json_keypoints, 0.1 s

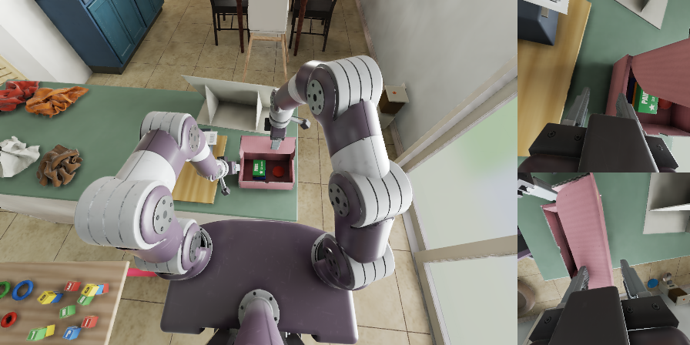R 488 -33 216, 13 5 -99, 99 2 13, 60. L 427 145 81, 50 -16 -85, 2 -98 20, 50. Base. Head 3 62. Camera 6 5 843, 47 2 -88, 5 -100 0
{"right": {"points": [472.3, -38.9, 335.3, 448.5, -33.9, 211.2, 527.4, -32.4, 221.7]}, "left": {"points": [366.0, 164.4, 182.3, 427.2, 110.8, 87.4, 425.9, 179.5, 73.6]}, "base": [0.0, 0.0, 0.000], "head": [0.051, 1.081]}

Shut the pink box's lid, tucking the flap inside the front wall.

{"right": {"points": [472.2, -39.4, 334.7, 449.3, -34.2, 210.5, 528.1, -32.7, 221.5]}, "left": {"points": [369.0, 160.6, 183.8, 429.5, 107.3, 88.2, 428.7, 176.4, 75.1]}, "base": [0.0, -0.2, 0.000]}
